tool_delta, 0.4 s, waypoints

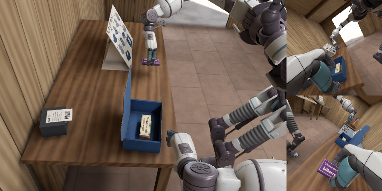R 98 787 1200, 0 100 -3, 5 -3 -100, 50, tips 21 22 153, 29 93 155, 5 93 154. L 163 680 457, -4 93 37, 18 37 -91, 54, tips 21 -21 154, 30 -95 155, 6 -95 155. Base. Camera 1673, 5 67 74, 100 -7 0

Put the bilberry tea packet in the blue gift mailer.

R494547482499499533485t503534491i500476495m500488497 L500499499500500500501t500500499i500500500m500500500 B500500500
